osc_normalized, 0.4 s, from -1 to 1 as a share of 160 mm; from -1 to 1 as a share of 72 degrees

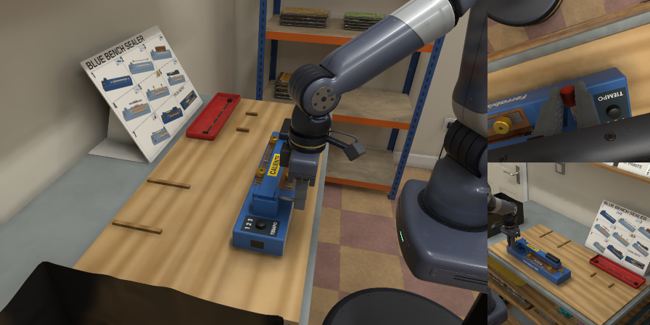R 405 187 965, -1 0 -100, 0 100 0, 16. Base. Camera 380 759 1408, 20 -82 -54, -97 -25 2

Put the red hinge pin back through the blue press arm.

[0.175, -0.001, -0.001, 0.000, 0.000, 0.000, 0.84, 0.000, 0.000, 0.000]
